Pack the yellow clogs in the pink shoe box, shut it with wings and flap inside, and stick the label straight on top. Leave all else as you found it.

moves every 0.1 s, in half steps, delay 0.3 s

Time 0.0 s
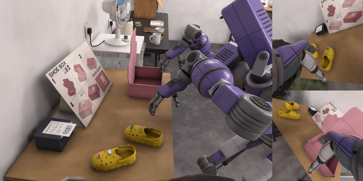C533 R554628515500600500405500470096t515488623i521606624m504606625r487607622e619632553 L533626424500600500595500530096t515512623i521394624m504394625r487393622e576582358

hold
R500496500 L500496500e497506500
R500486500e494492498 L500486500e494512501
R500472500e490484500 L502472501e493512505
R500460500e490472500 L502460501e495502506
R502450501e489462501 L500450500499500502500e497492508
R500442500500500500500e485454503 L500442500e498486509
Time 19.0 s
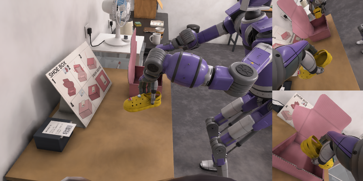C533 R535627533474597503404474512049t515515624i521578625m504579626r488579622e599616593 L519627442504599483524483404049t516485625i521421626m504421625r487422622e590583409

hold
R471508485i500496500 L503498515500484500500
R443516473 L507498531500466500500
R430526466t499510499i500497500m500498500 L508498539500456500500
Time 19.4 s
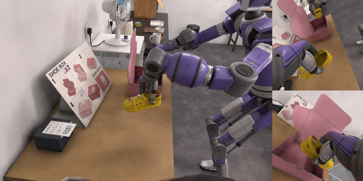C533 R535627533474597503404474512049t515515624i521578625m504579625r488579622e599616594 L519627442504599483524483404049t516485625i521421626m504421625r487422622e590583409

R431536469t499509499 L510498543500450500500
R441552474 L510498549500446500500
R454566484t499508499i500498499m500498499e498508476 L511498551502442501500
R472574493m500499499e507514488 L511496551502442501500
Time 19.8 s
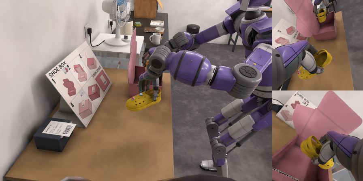C533 R524631528475597503404474512049t515515624i521578626m504579626r488579622e595615587 L521627448508598484546482413049t516485625i521421626m504421625r487422622e593584407

R483578499t499507499e513520493 L511496554500440500500
R492572501t499509499i499497500m500498500 L511496554500442500500
R494562501t500512499i499495500m500497500 L511496551502442501500
R497554500t500514498r500496499 L512496553502440501500
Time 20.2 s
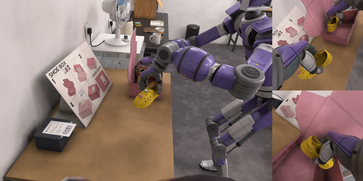C533 R515646525475597503404474512049t515515624i521578625m504579625r488579622e595617582 L523626459514598489578483440049t516485625i521421626m504421625r487422622e594584406

R499542502 L512498550500444500500
R500524500t500512498 L507498531500466500500
R500508500t499510499r500498500
Rt499508499i500496499r500499500 Lt499490499i500506500m501502500
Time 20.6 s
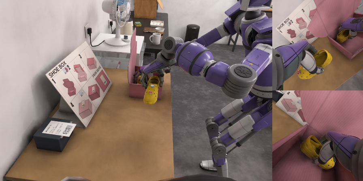C533 R514658525474597503404474511048t515515624i521578625m504579626r488579621e598621580 L526626471516599496596483478049t516485625i521421626m504421625r487422622e591585410

Rt499507499m500499499
Rt500505500i500498500m500499500
Rt500502500i500499500r500499500
Rt501500500i500501500m500500501r500501500 L500500500t500491499i499505499
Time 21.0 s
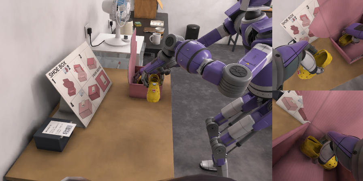C533 R514660525474597503404474511047t515516624i521578625m504579625r487580621e598622579 L526626473517599498598483487049t515485625i521421626m504421626r487422622e588586412

Rt500499500i500501500m500501500 Lt500492499
Rt500499500i500502500m500502500r500502500
Rt500498500i500503500m500503500r500502500 Lt500491499
Rt500495500i500506500m500506500r500506500 Lt500489498i500506499
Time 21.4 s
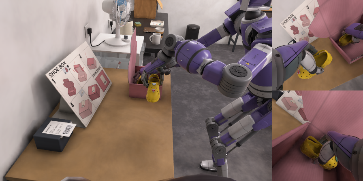C533 R514660525474597503404474511050t515514624i521579625m504579626r487580621e598622579 L526626473517599498598483487049t515485625i521421626m505421626r487422622e588586412

Rt500491500i500509500m500508500r500508500 Lt501487498i500507499m500503499
Rt500493500i500506500m500506500r500506500
Rt500497500r500502500 L500500500500498500500
R502500501
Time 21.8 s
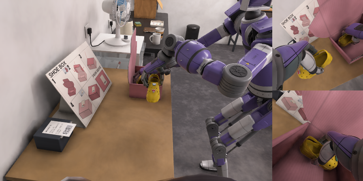C533 R514660525474597503404474512058t515511625i521584625m504584626r487585621e598622579 L526626473517599498598483487049t515485624i521421625m505421626r487422622e588586412

R505498504500500503500i500499500
R506494505499502507500
R507488511502500514500
R505482519502500520500
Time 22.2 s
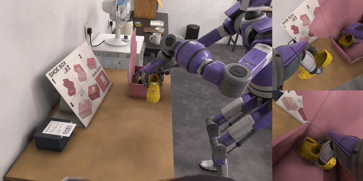C533 R514660525474596503404474512068t515506625i521589625m504588626r487589621e599622580 L526626473517599498598483488049t515485624i521421625m505421625r487422622e588586412

R504476521503500522500e513502528
R502470520503500522500
R503460515503500515500
R507452511
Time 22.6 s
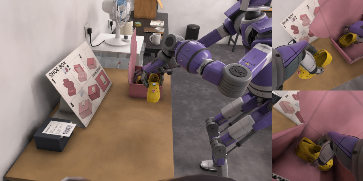C533 R515657528463593504408463512067t515506625i521588625m504588626r487588621e601624583 L526626473517599498598483488049t515485624i521421625m505421625r487422622e588586412

R511436509500500497500
R516422512497500490500e480470520
R515408520498500486500e474460523 L500500503e497492500
R513404528498500486500e474456523 L501500508
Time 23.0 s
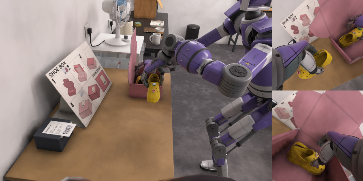C533 R516647531455589506411455511067t515506625i521588625m504588626r487588621e603623588 L526626473517599498598483488048t515485624i521421625m505421625r487422622e588586412

R512402537500500487500e477454526 L503500522
R508400545500500490500e478450528 L504502541t501489499m499503500
R504400544499500492500e479448524 L507504566
R499400540499500492500e475446516 L509506586
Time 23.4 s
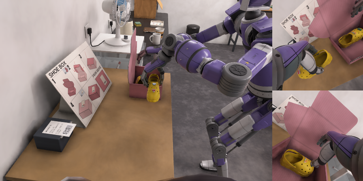C533 R519628536463593504408463512067t515506625i521588625m504588626r487588621e598616592 L526626474517599498598483488048t515485624i521421625m505421625r487422622e588585412

R493396525499500492500e468442503 L510506604
R487400510499500492500e461438488 L509506611t501490499i500506499m500502499
R480396497499500492500 L512506618
R474402487501500493500 L512508618t500491499i500506500
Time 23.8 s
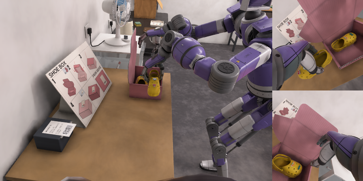C533 R520607544469595504406469512067t515506625i521588625m504588626r487588621e594605598 L528627490517599498598483488048t516485624i521421625m504421626r487422622e581587420

R467414477499500494500 L513508617500502500500t500490499
R458430472 L512512608t500488499i500507500r501503499
R446448468500500497500 L510522597e483506583
R443464466e477444454 L508532580m500503500e491508569
